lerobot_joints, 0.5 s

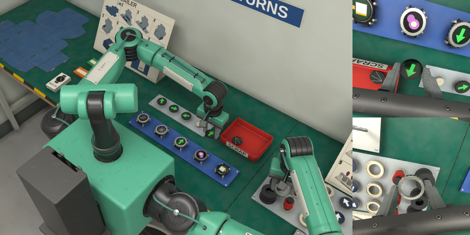R joints 120 85 -109 130 -81 97 -155, 398 -403 133, 0 0 -100, -34 94 0, 49. L joints 101 11 -99 101 99 -81 91, 489 -60 79, 0 1 -100, -4 100 1, 42. Torso joints 512. Base. Camera -328 -562 1226, 52 42 -74, 62 -78 -2
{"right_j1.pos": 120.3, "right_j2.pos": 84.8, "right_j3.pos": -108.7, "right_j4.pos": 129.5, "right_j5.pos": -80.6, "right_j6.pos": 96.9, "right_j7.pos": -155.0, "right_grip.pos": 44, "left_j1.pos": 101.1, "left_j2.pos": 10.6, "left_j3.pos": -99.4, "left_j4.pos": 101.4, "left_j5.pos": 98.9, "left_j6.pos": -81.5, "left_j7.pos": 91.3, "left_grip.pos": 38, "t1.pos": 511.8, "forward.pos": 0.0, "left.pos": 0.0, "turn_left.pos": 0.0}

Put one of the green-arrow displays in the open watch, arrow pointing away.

{"right_j1.pos": 120.4, "right_j2.pos": 84.5, "right_j3.pos": -108.5, "right_j4.pos": 129.5, "right_j5.pos": -80.3, "right_j6.pos": 97.1, "right_j7.pos": -154.8, "right_grip.pos": 35, "left_j1.pos": 101.8, "left_j2.pos": -3.9, "left_j3.pos": -97.7, "left_j4.pos": 96.3, "left_j5.pos": 100.4, "left_j6.pos": -81.0, "left_j7.pos": 109.2, "left_grip.pos": 34, "t1.pos": 510.0, "forward.pos": 0.0, "left.pos": 0.1, "turn_left.pos": 0.0}
